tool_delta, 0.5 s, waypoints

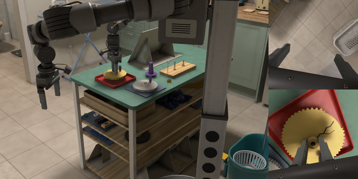R -134 784 1876, 0 100 0, -49 0 87, 27. L -355 612 1166, 0 100 0, -23 0 -97, 110. Base. Camera 846, 0 44 90, 100 1 0

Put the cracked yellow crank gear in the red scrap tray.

R500499529500500500473 L500500500 B500500500
